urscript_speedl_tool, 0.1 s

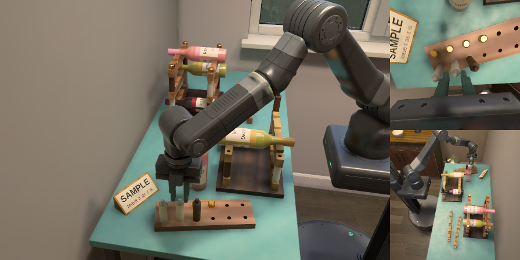R -33 648 656, 0 100 0, 99 0 -15, 24. Base. Camera 757, 1 55 83, 100 -1 0

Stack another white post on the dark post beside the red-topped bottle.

speedl(in_tool([0.002, 0.001, 0.022, 0.06, 0.04, 0.00]), a=5)
rq_move(200)
set_base([0.000, 0.000, 0.00])
